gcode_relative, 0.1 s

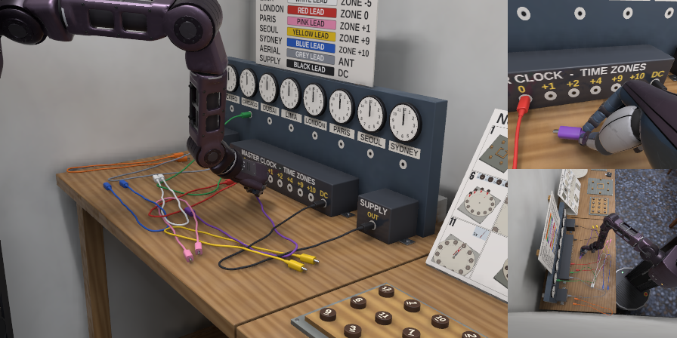R 276 -548 34, 62 11 -78, 18 -98 1, 0, tips 12 33 105, 14 46 106, 6 37 55, -8 34 50, -18 33 45. Base. Camera -995 -724 492, 94 13 -31, 13 -99 0

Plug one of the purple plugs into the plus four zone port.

G91 G1 X3.8 Y7.9 Z1.2
